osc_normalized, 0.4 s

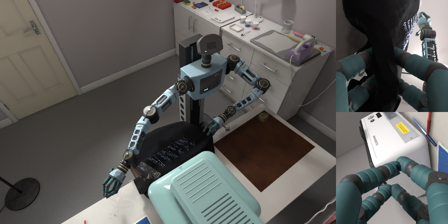R 418 -940 902, 44 -89 -16, 32 32 -89, 0, tips 16 4 128, 19 12 134, -19 4 132, -19 -5 132. L 371 -239 834, 9 -98 -19, 2 -19 98, 1, tips 18 0 128, 19 -16 129, -19 -17 130, -19 0 128. Camera 995 -825 1991, -59 31 -74, 53 85 -7

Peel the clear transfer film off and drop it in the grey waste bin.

[0.000, 0.003, -0.015, 0.000, 0.000, 0.000, 1.00, 0.000, 0.000, 0.000, 0.000, 0.000, 0.000, 0.000, 0.000, 0.000, 0.000, 0.000, 0.000, 0.035, 0.121, 0.051, 0.000, 0.000, 0.000, 1.00, 0.000, 0.000, 0.000, 0.000, 0.006, -0.004, 0.000, 0.000, 0.000, 0.000, 0.000, 0.000]
